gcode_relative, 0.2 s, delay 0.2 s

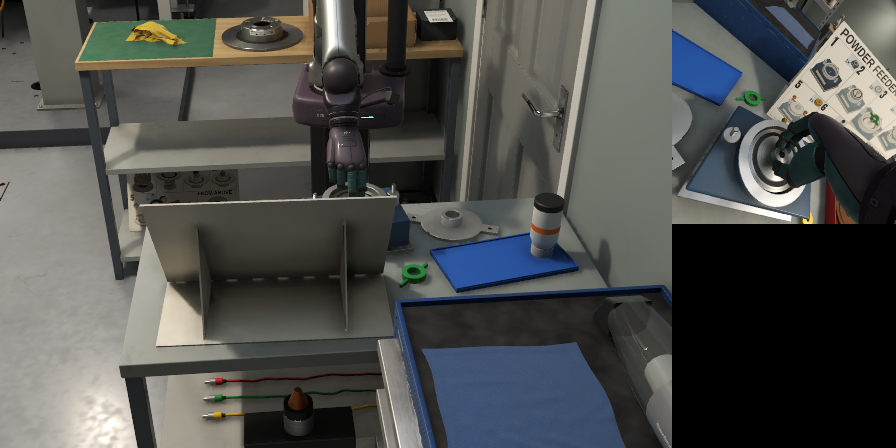R 625 84 108, 1 1 -100, 98 18 1, 17, tips 15 30 124, 23 63 125, 5 62 125, -10 42 56, -22 42 51. Base. Camera 2093 168 958, -84 -7 -53, -8 100 0

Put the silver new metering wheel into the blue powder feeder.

G91 G1 X0.3 Y0.2 Z-0.3 A0.0 B0.0 C0.0 S2.7
